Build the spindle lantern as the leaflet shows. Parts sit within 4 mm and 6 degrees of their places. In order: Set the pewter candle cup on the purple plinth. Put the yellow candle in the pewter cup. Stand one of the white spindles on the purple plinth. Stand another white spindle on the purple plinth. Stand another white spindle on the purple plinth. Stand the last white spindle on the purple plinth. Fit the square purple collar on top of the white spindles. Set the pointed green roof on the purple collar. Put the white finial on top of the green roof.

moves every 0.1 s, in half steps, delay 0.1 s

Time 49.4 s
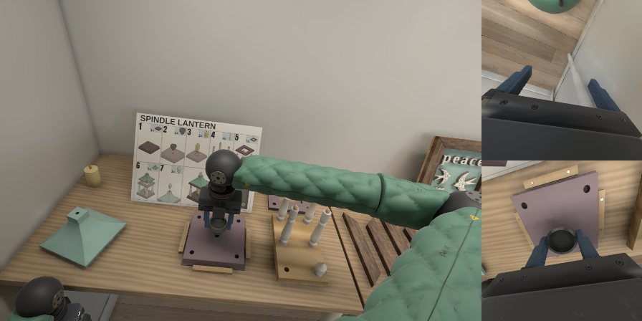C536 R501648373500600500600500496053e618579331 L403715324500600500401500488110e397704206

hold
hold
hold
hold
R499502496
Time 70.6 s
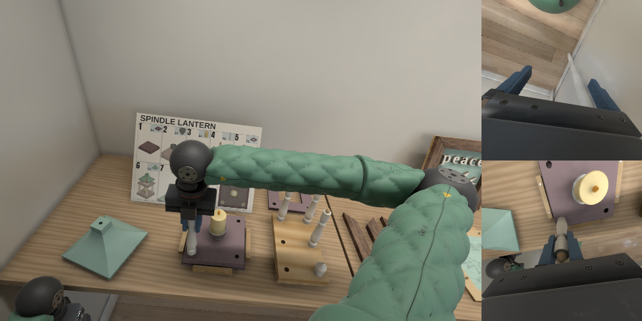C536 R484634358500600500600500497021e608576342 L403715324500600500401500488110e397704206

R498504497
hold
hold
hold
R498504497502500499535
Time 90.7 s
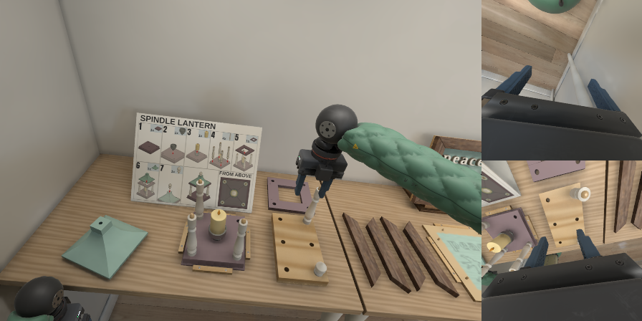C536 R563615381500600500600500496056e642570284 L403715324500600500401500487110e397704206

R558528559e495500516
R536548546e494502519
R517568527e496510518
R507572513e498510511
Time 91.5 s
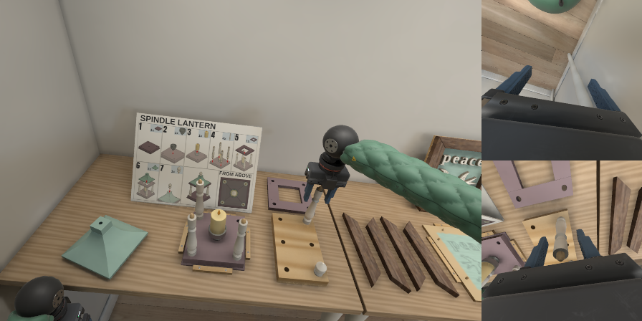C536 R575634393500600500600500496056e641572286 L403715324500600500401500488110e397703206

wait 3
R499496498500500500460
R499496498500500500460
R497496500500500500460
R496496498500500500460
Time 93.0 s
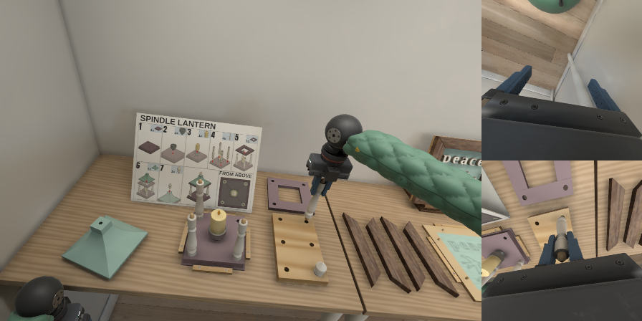C536 R574625393500600500600500496021e641571287 L403715324500600500401500487110e397703206

R413466492
R391486490e477494561 Le500502507
R383502489e473496569
R377506488e468498575
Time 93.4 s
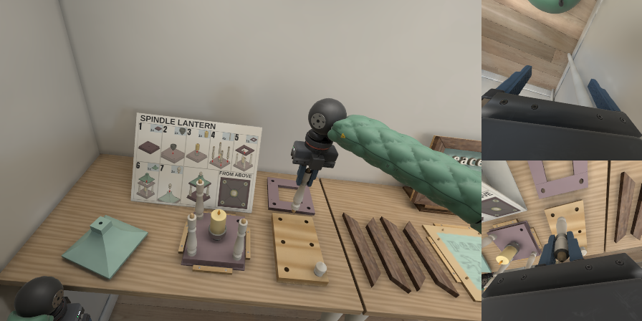C536 R558617392500600500600500496021e638570296 L403715324500600500401500487110e397704206

R380510488e466504576
R383512489e460504578
R389516489e459506577
R399524490e458508572
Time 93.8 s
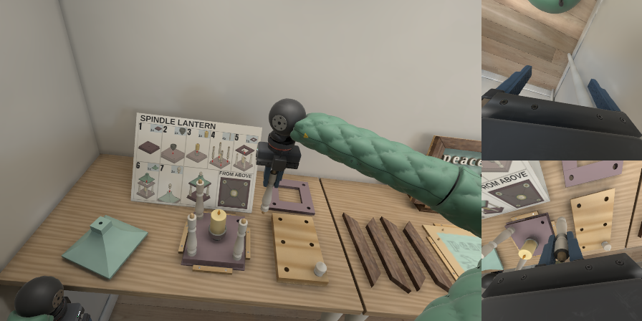C536 R533620390500600500600500496021e631569311 L403715324500600500401500488110e396703206

R424528491e467510553
R461528494e483510527
R484522495
hold
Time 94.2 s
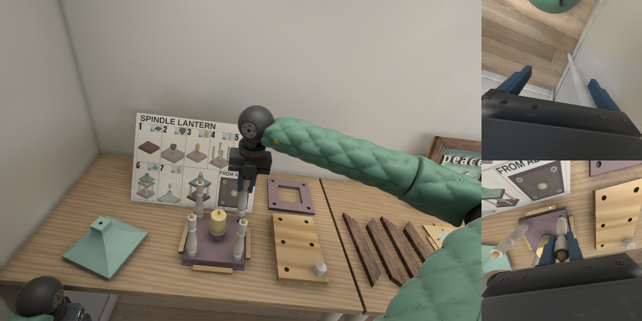C536 R518626389500600500600500496021e624571322 L403715324500600500401500488110e396704206

hold
hold
R497496500
hold
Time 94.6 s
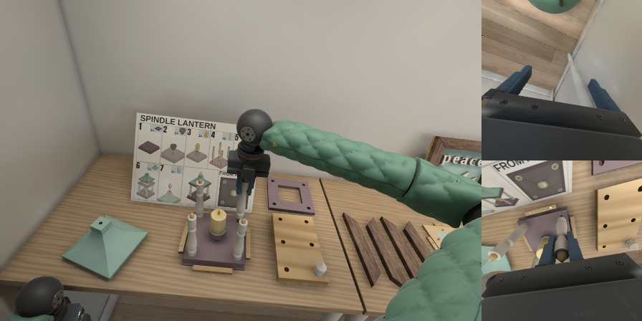C536 R517627388500600500600500496021e624571323 L403715324500600500401500487110e397704206

hold
hold
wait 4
R500500497502500499500
R500504497
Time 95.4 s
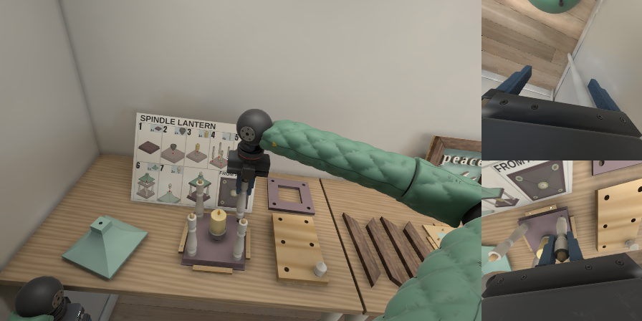C536 R517627389500600500600500496021e624571323 L403715324500600500401500488110e397704206

R500510497
R499514498
R499520498
R498522497
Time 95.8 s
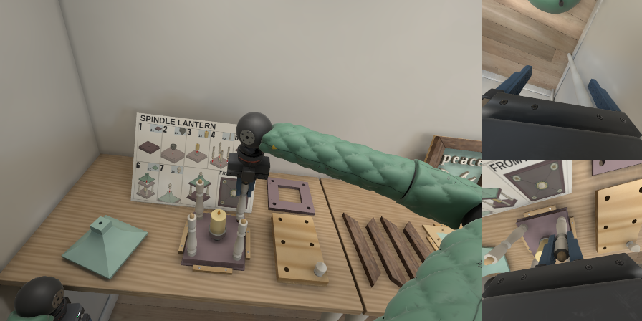C536 R517630388500600500600500496021e624572323 L403715324500600500401500488110e397704206

R498522497
R498518497
R499510498
hold
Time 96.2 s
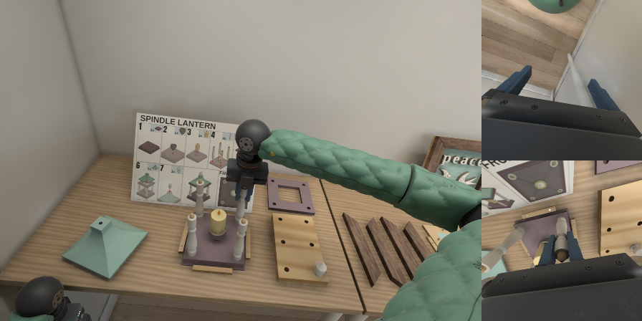C536 R517634389500600501600500496021e624574323 L403715324500600500401500487110e397704206

hold
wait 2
R500500497500500500540
R499500496502500499540
R499500496502500499540
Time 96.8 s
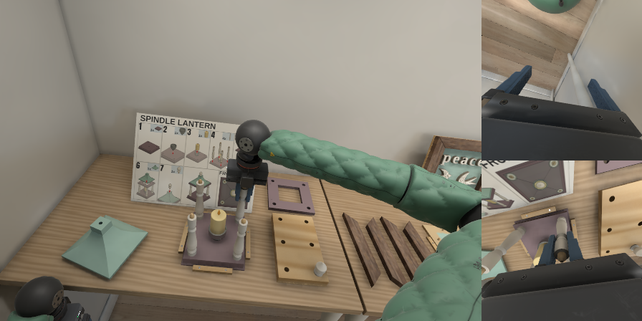C536 R517634389500600500600500496021e624574323 L403715324500600500401500488110e397704206

R498498497502500499540
R499496498500500500525
hold
hold
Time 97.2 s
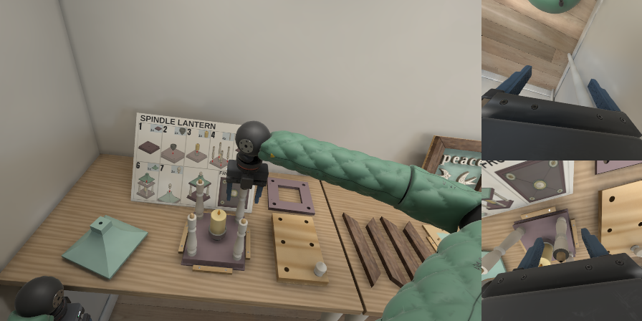C536 R517635389500600501600500496075e624574322 L403715324500600500401500488110e397704206

hold
hold
R498496497
R499482498
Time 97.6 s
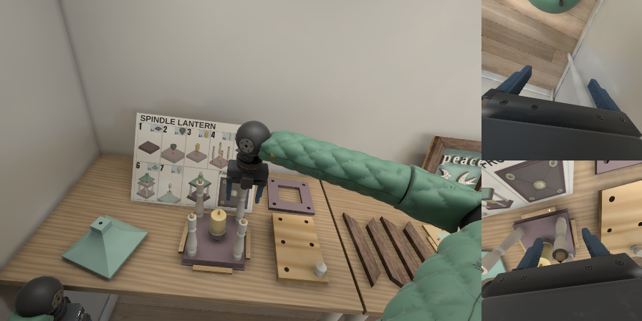C536 R518635389500600501600500496075e624574322 L403715324500600500401500488110e397704206

R499458498
R505438506
R512428516
R525438531e499480498
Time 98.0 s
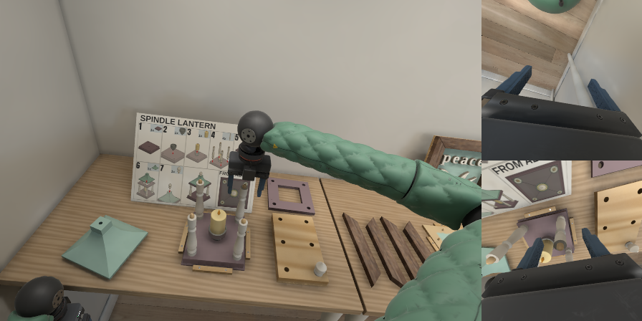C536 R518626390500600501600500496075e624572322 L403715324500600500401500488110e397704206

R536460543e500486500
R549490558e500498497
R559516571500502500500e498506501
R565534579
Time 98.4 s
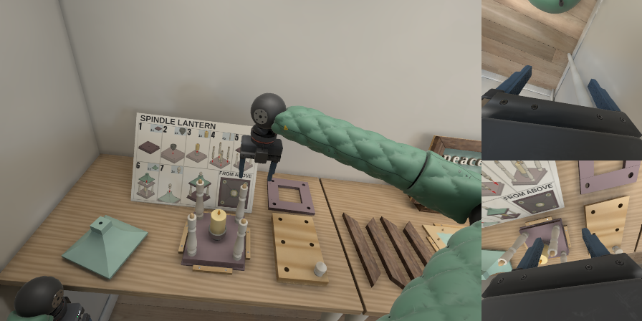C536 R527621400500600500600500496075e625569321 L403715324500600500401500488110e396703206

R564540582502502499500
R565548579
R564554577
R558562569502502499500
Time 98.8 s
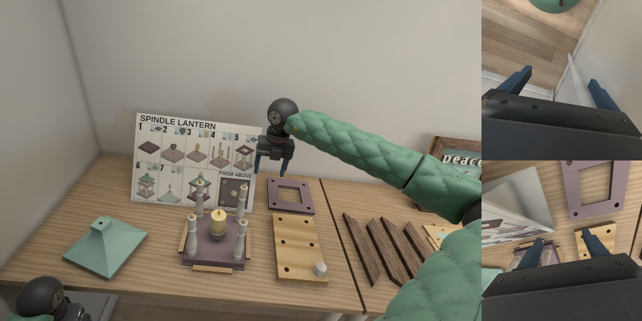C536 R541630417500600500600500495075e624572322 L403715324500600500401500487110e396704206

R548574559
R537582547e484524522
R525586534e484522522
R513576518
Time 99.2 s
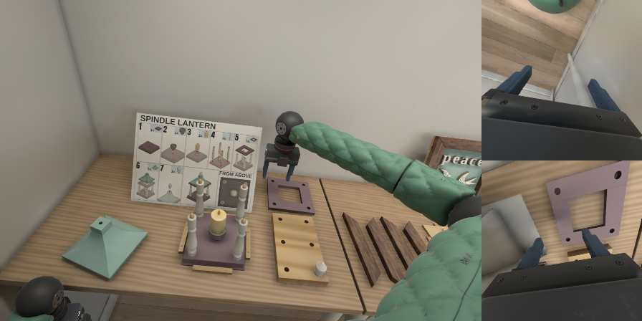C536 R550646429500600500600500494075e622576325 L403715324500600500401500488110e396703206

R505558506
R501530502
R499510498
R498500497
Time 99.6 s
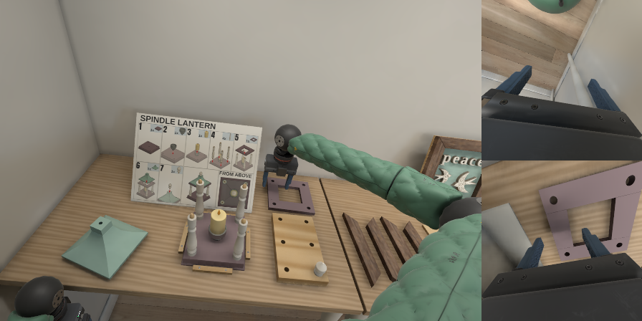C536 R552657431500600501600500494075e621580327 L403715324500600500401500488110e396704206

hold
hold
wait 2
R498520497500502500500
R498542497498502501500
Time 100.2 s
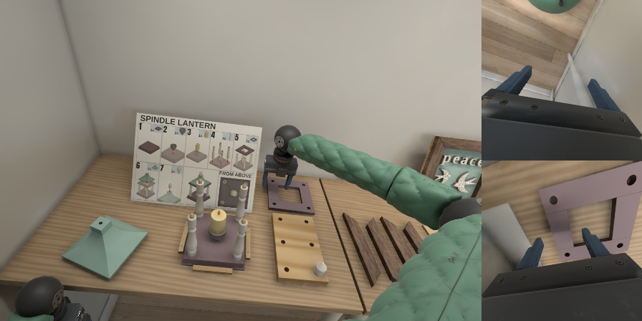C536 R552657431500600501600500494075e621580327 L403715324500600500401500488110e396704206

R498546497
R497532500
R498516497
hold
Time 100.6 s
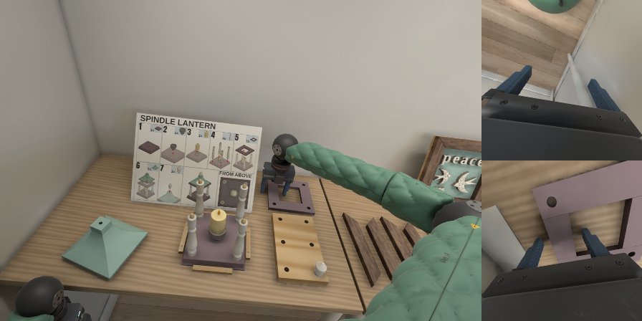C536 R551666431500600500600500493075e620583328 L403715324500600500401500488110e396704206

hold
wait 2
R499496498500500500460
R499496498500500500460
R499496498500500500460
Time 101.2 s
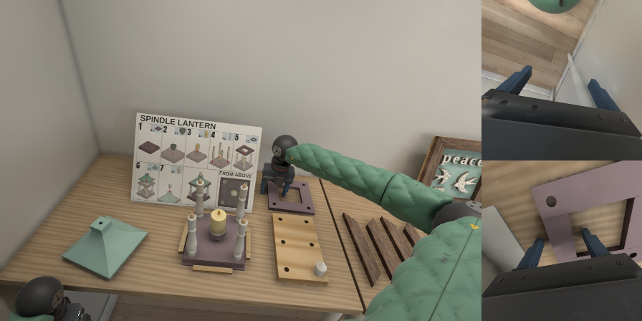C536 R551666431500600500600500493075e620583328 L403715324500600500401500488110e396704206

R499496498500500500460
R499496498500500500460
R499496498500500500490
R499484498500500500490
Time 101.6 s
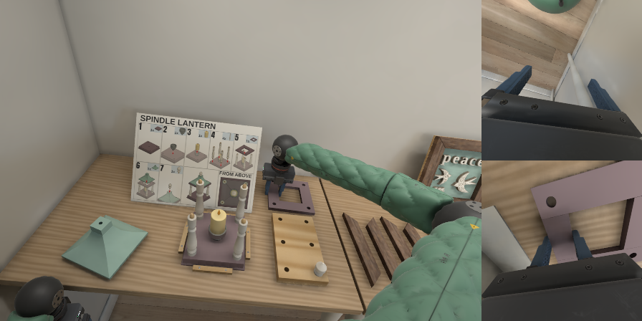C536 R552666431500600500600500493040e620583328 L403715324500600500401500488110e396704206

R498462497500500500490
R498430497
R498400497
R496386498e501466502
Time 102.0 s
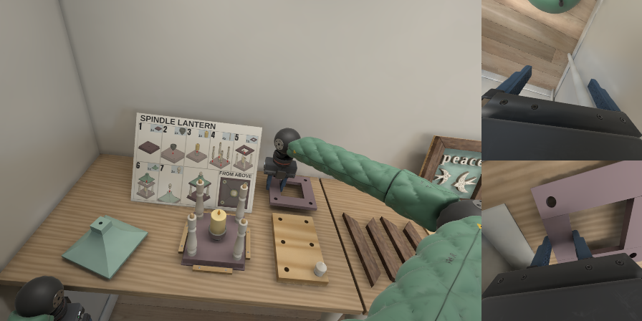C536 R552657431499600500600501493040e620581327 L403715324500600500401500488110e396704206

R496378498500498497500e501460502
R494378492
R488386484
R479398471
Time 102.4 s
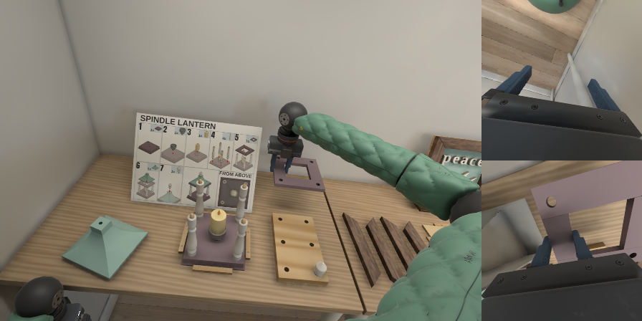C536 R551634430500600500600500494040e622574326 L403715324500600500401500487110e396704206

R470422455
R455444438
R439464423
R426474418500498500500e502492496
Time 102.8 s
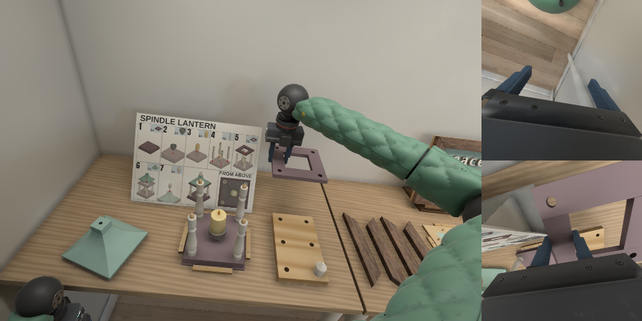C536 R544620420500600500600500494040e624570323 L403715324500600500401500488110e396704206

R417478417e496492505
R411476419e493492510
R406478422e485494521 Le503504508
R403478424498498501500e476496532
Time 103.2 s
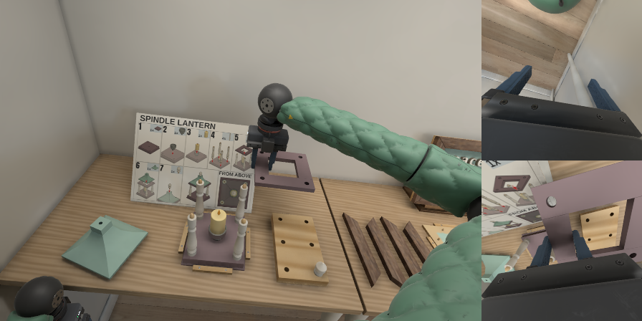C536 R528616404500600501600500494040e624568323 L403716324500600500401500487110e396703206

R400476427e471488538
R398478428500498500500e466492545 Le502500506
R398476431e462494550
R397478434e452490557
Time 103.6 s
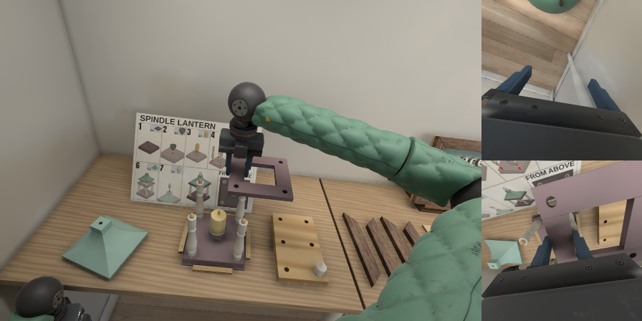C536 R508612390500600501600500495040e619566329 L403715324500600500401500488110e397705206

R396488432e449494559
R409498440499498498500e450500556
R425516451e460506547
R451530466e471510531
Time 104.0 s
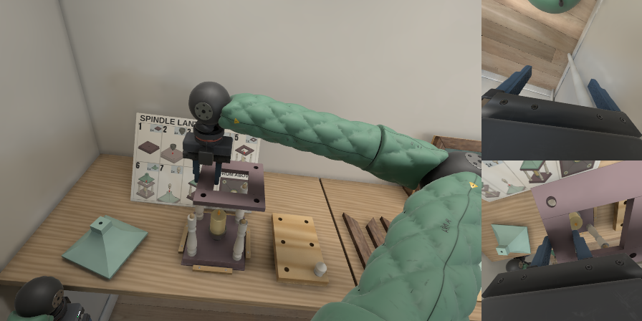C536 R489610377501600500600499496040e609564340 L403715324500600500401500488110e397704206

R477532482
R493522493
hold
R498498497500500500500
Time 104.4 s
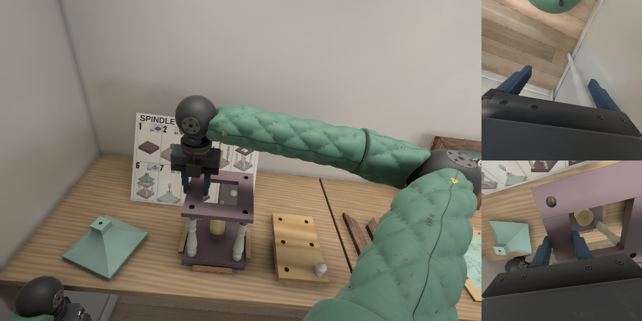C536 R485617374501600500600499496040e606566344 L403715324500600500401500488110e397704206

hold
hold
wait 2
R499500498
R499504498
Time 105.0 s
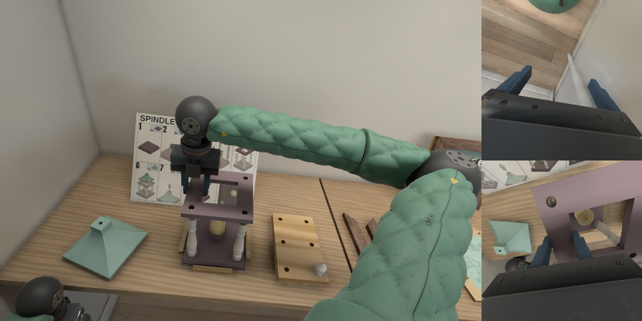C536 R484617374500600500600500496040e606566345 L403715324500600500401500487110e397704206

R499510498
R499514498
R498520497
R498520497
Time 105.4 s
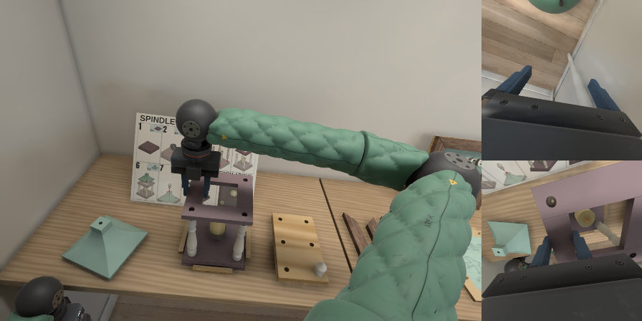C536 R484619374500600500600500496040e606568344 L403715324500600500401500488110e397704206

R499512496
hold
hold
R499500498
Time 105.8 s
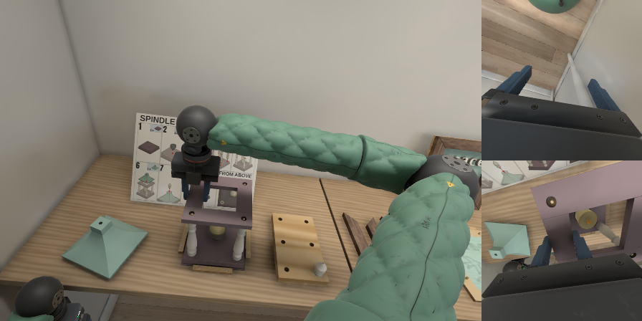C536 R484622374500600500600500496040e606569344 L403715324500600500401500488110e397704206

hold
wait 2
R498500497502500499535
hold
hold
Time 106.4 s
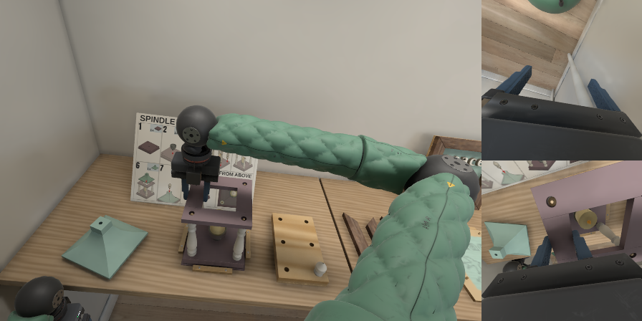C536 R484622374500600500600500496048e606569344 L403715324500600500401500488110e397704206

R499496498
R499496498500500500500
hold
R498482497
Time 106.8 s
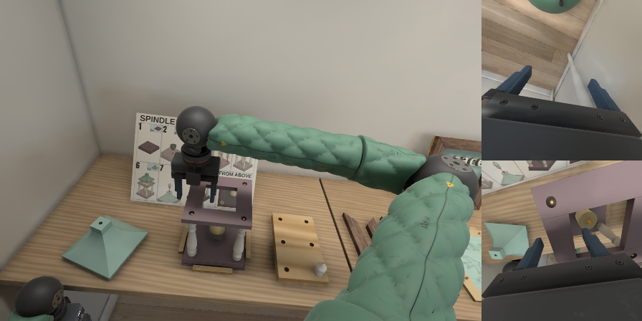C536 R484622374500600500600500496075e606569344 L403715324500600500401500488110e397704206

R494460495
R478448494500502500500
R459450491500506500500
R433468487500510500500e447480546
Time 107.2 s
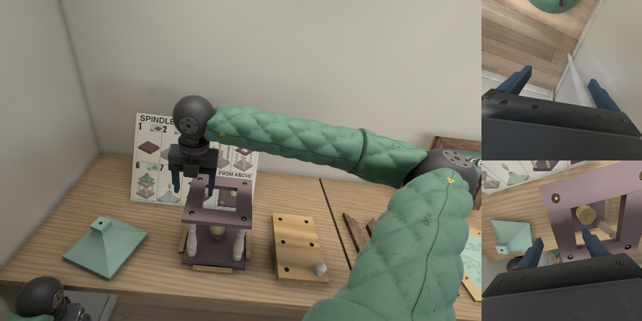C536 R482615373500600500600500495075e605567346 L403715324500600500401500487110e397704206

R411490483500512500500e427488560
R394512480500514500500e412500569
R388526478500516500500e403510570
R386532476500518500500
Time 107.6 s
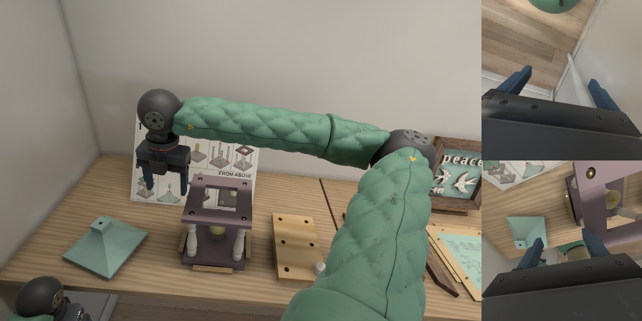C536 R464615370500600500599500486075e590564357 L403715324500600500401500487110e397704206

R389536477500518500500
R390538478501518502500
R389542477501518502500
R396548479500516500500e398526544
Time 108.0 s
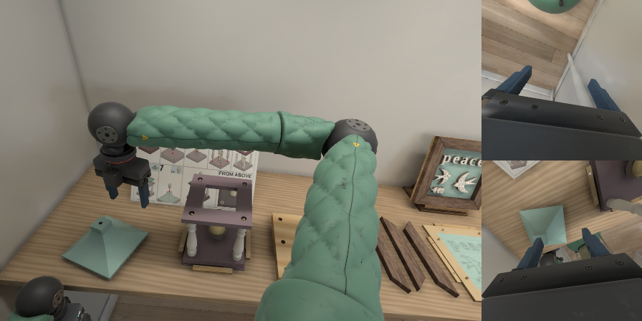C536 R441623366500600500596500473075e569567370 L403715324500600500401500488110e397704206

R408556483500512500500
R433554487501508502500
R463546490501504502500
R486528495
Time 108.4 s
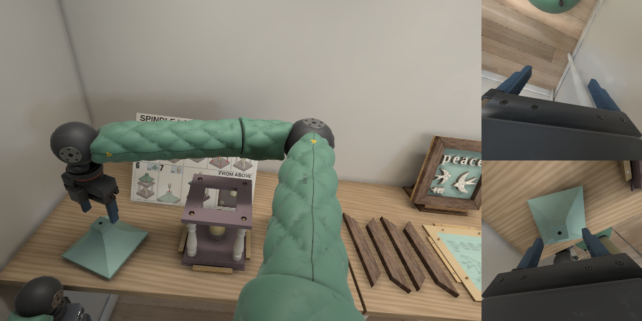C536 R425634363500600500594500466075e550573377 L402715324500600500401500488110e397703206

hold
R500500497
hold
hold
hold
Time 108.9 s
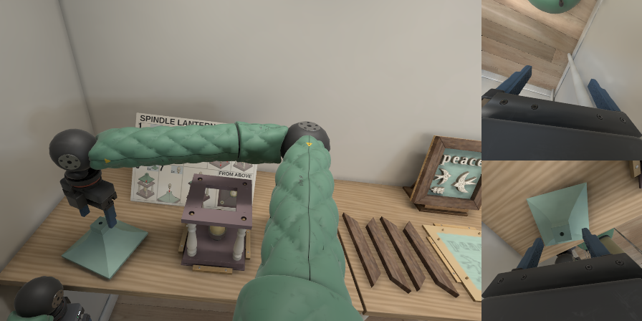C536 R424637363500600500594500466075e548576378 L403715324500600500401500487110e397703206

hold
hold
R500498500
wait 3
R500518497
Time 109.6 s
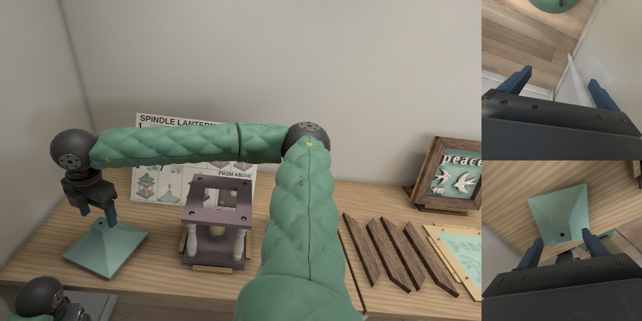C536 R424637363500600500594500466075e548576378 L403715324500600500401500487110e397703206

R500538497500502500500
R500542497
R499530496
R499516496
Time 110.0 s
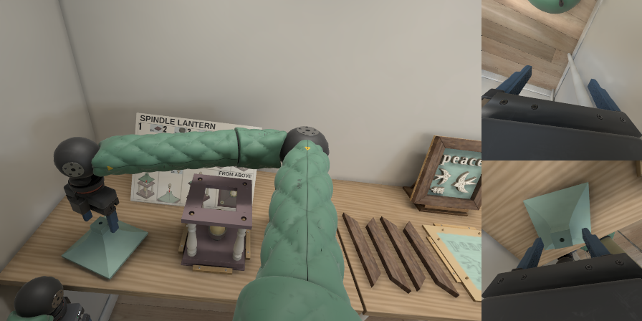C536 R424643363500600500594500465075e548579377 L403715324500600500401500488110e397703206

hold
hold
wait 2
R499498498500500500460
R499498498500500500460
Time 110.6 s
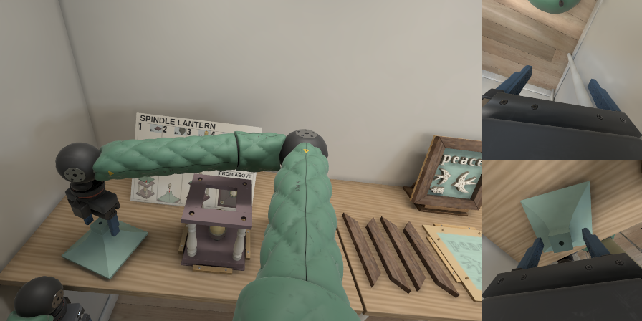C536 R424645363500600500594500465075e548581377 L403715324500600500401500488110e397703206

R499498498500500500460
R499496498502500499460
R500496497502500499464
R500496497500500500500
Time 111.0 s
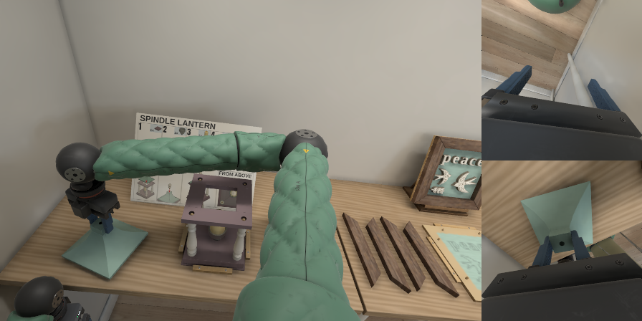C536 R424645363500600500594500465036e548581377 L403715324500600500401500487110e397703206

R499484498
R499462498
R498432497500498500500
R498404497500496500500e501446502 Le499502508
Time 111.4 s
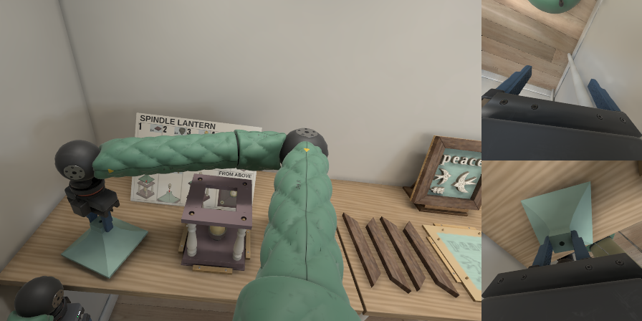C536 R424643363500600500594500465036e548579378 L403715324500600500401500488110e397703206

R498386497500492500500
R500378497502492499500
R509384499502492499500
R521390502500492500500
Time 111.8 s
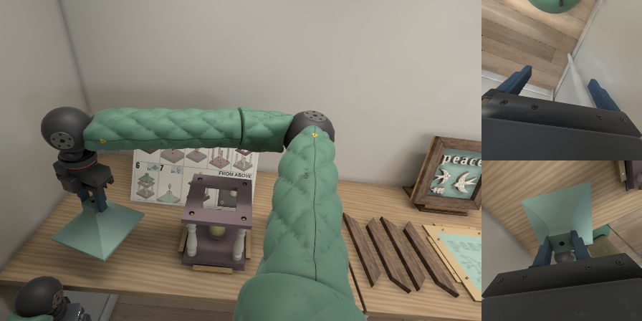C536 R424622363500600500595500469036e548567378 L403715324500600500401500488110e397703206

R541404505500490500500
R556420506500490500500e558462478
R575438508500490500500
R591452510500490500500
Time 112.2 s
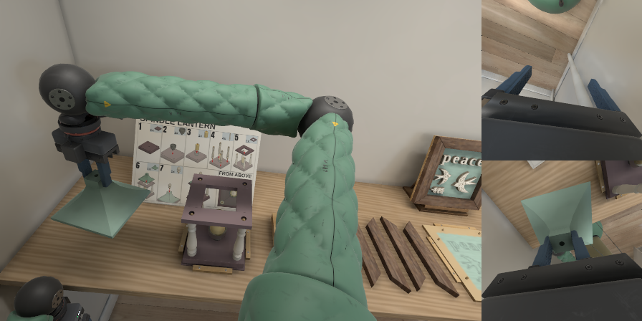C536 R432603364500600500597500475036e556557375 L403715324500600500401500488110e397704206

R605462512500490500500
R609470515500490500500
R614472514500490500500e609502438
R614474514502490499500e605500434
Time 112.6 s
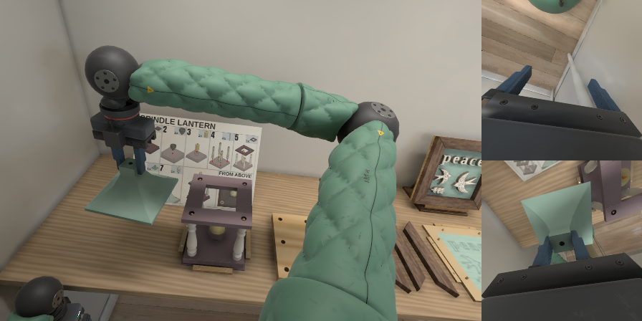C536 R452595367500600500598500483036e576556365 L403715324500600500401500487110e397703206

R610474512502490499500
R608474513499490498500
R612474515499490498500
R615480515500490500500e591512417
